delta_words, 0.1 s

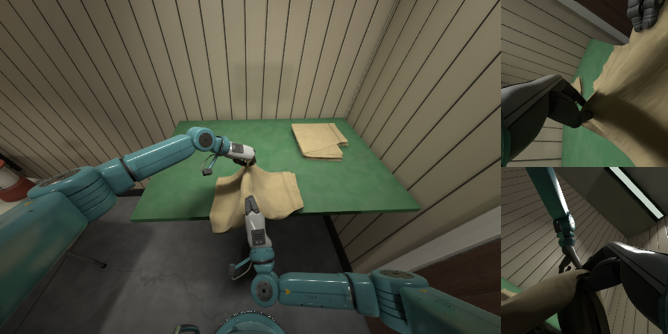R -3 451 294, -12 25 96, -2 -97 25, 1, tips 16 36 126, 21 52 126, 9 53 127. L -12 447 462, 14 91 39, -98 17 -4, 0, tips 15 -40 123, 16 -58 124, 6 -45 63. Base. Head 0 45. Camera 564, 0 71 71, 100 0 0

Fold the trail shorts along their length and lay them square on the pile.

R up 3 tipaway 0 close 1t504539481i498478488m496484492 L up 4 tipaway 0t504473487i505528486m500500500 B500500500 E499500
